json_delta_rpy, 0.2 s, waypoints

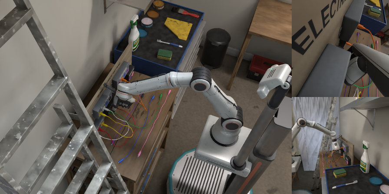R 728 108 74, 29 32 -90, -4 -94 -34, 0, tips 23 56 154, 26 81 157, 9 64 90, -14 61 80, -32 60 72. Base. Camera 177 1174 1737, 20 -58 -79, -92 -38 5

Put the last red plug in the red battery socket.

{"arm": {"position": {"x": 2.4, "y": -0.4, "z": 2.2}, "rotation": {"roll": 0.1, "pitch": -0.3, "yaw": 0.2}, "thumb": {"thumb_x": 1.5, "thumb_y": 8.0, "thumb_z": -4.0}, "index": {"index_x": 1.5, "index_y": -8.0, "index_z": -4.0}, "middle": {"middle_x": 0.0, "middle_y": 0.0, "middle_z": -0.1}, "ring": {"ring_x": 0.2, "ring_y": 0.0, "ring_z": 0.1}, "little": {"little_x": 1.3, "little_y": -0.5, "little_z": 0.1}}}
